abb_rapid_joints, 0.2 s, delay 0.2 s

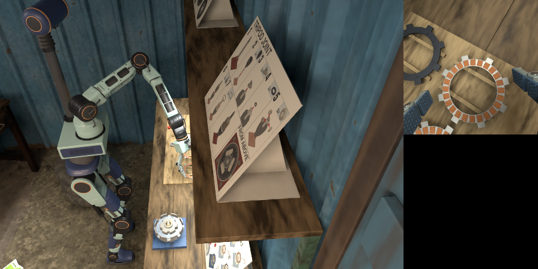R joints -37 68 -56 112 -88 -29 -24, 539 -151 845, 26 -32 -91, -78 -63 0, 138. Torso joints 421. Base. Camera 434 -1378 2135, 9 75 -65, 99 -14 -2
MoveAbsJ [-36.5,68.2,-56.3,112.5,-88.5,-28.5,-24.1], vmax, fine, tool0;
g_MoveTo 138.0;
Set_torso [420.7];
Set_base [0.0,0.0,0.0];

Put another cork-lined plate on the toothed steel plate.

MoveAbsJ [-36.2,68.5,-55.9,112.4,-87.1,-28.5,-25.3], vmax, fine, tool0;
Set_base [-0.1,0.0,0.0];
